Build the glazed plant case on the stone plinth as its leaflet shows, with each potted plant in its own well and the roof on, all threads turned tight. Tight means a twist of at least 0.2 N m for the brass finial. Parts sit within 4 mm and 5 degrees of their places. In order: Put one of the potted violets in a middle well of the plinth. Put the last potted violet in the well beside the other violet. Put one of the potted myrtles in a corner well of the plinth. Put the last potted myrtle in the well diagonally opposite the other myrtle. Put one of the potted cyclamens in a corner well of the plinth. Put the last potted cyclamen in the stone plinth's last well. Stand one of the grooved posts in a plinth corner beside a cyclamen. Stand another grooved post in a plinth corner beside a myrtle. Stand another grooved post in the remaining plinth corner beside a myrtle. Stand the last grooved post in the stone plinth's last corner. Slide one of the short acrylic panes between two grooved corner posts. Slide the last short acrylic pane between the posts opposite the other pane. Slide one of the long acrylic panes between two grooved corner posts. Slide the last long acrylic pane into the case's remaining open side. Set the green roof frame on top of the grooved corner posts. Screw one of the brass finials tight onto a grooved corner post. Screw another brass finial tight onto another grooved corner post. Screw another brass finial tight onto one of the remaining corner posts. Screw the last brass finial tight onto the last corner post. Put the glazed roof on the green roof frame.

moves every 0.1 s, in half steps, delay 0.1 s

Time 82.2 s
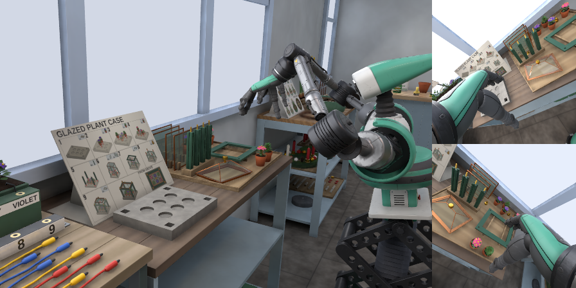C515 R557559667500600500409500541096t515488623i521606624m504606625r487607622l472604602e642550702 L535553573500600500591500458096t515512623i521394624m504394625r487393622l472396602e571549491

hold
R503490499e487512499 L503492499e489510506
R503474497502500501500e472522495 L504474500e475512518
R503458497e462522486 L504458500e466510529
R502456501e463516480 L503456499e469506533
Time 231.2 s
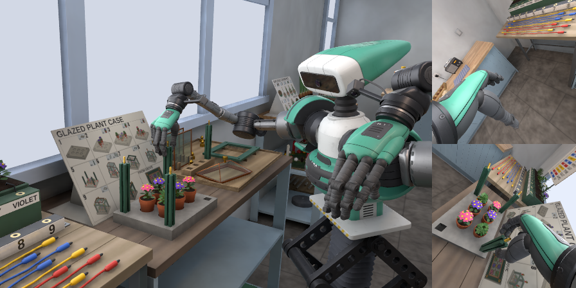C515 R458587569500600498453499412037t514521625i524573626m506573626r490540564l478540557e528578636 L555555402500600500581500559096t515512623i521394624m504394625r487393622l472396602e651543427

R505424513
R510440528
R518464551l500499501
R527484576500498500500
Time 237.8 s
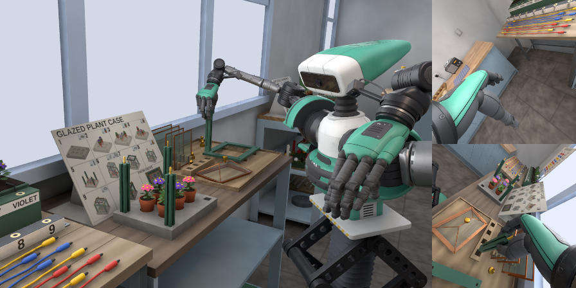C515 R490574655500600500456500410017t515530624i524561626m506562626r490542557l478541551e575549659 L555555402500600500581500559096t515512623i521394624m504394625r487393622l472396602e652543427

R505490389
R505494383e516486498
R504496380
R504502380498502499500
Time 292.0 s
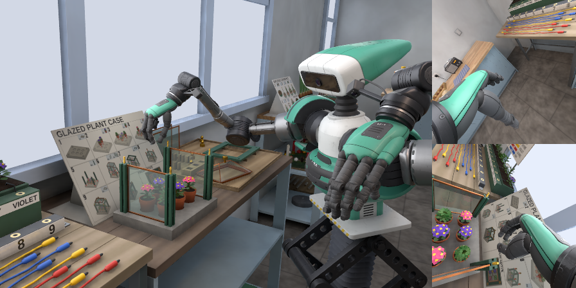C515 R450577565492600497413492451012t515533624i524560625m506561625r490540566l479539560e522581625 L555555402500600500581500559096t515512623i521394624m504394625r487393622l472396602e652541428

R495500615501534498500
R496500613501534498500
R496500613499532497500
R495500615498534499500
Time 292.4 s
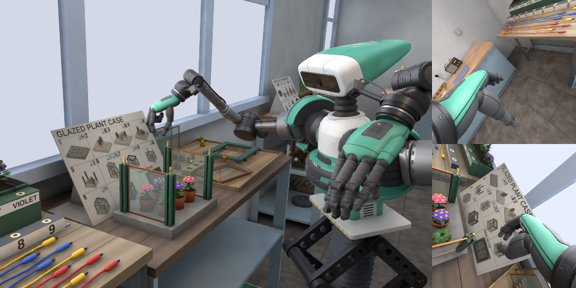C515 R449577588493600499404492472012t515533624i524560625m506561625r490540566l479539560e530579637 L555555402500600500581500559096t515512623i521394624m504394625r487393622l472396602e652542428

R497500616500534500500
R497502616501534498500
R495502615501534498500
R495506615501534498500
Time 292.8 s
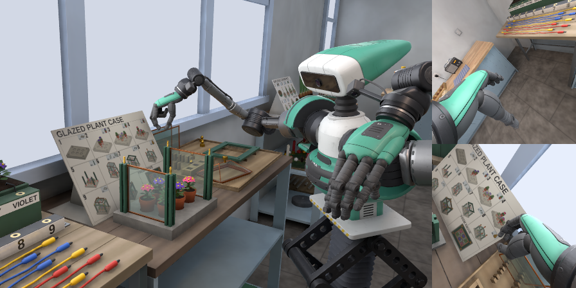C515 R448578611493600499400493496012t515533624i524560625m506561625r490540566l479539560e539576645 L556555402500600500581500559096t515512623i521394624m504394625r487393622l472396602e652542428

R496510613501534498500
R496514613501534498500
R497520611500534500500
R497524611500532500500
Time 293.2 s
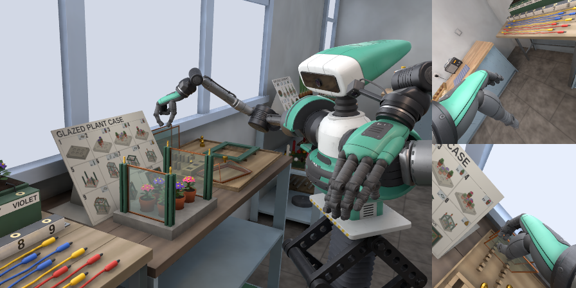C515 R448580634495600501402495519012t515533624i524560625m506561625r490540566l479539560e546573650 L556555402500600500581500559096t515512623i521394624m504394625r487393622l472396602e652542428

R497524607500530500500e522482514
R496522594501528498500e512486507
R497518575501524498500e507494503
R498520547502514501500
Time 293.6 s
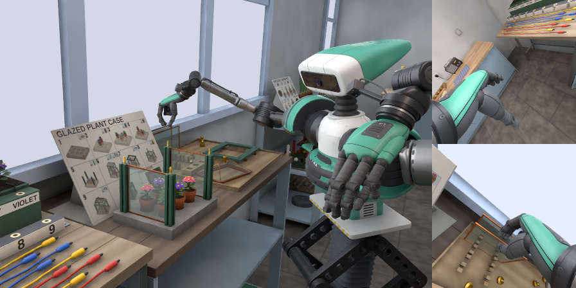C515 R447585655496600501408496539012t515533624i524560625m506561625r490540566l479539560e550570653 L556555402500600500581500559096t515512623i521394624m504394625r487393622l472396602e652541428

R499520523502508501500
R501512507
hold
hold
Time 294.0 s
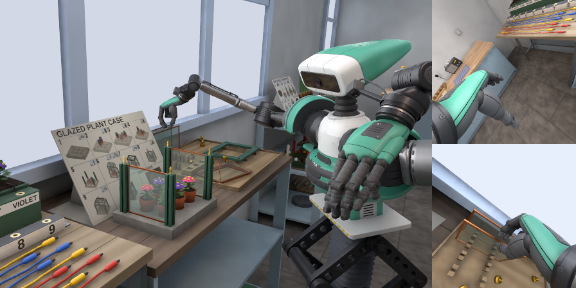C515 R447588659496600502410495544012t515533624i524560625m506561625r490540566l479539560e551570653 L555555402500600500581500559096t515512623i521394624m504394625r487393622l472396602e652541428

hold
R498500499
hold
R500500500
hold
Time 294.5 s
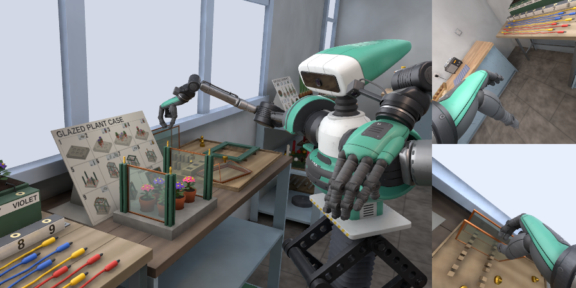C515 R447588659496600502410495543012t515533624i524560625m506561625r490540566l479539560e551570653 L555555402500600500581500559096t515512623i521394624m504394625r487393622l472396602e652541428

hold
R500502500
R500506500
R498510499
R498512499
R500514500
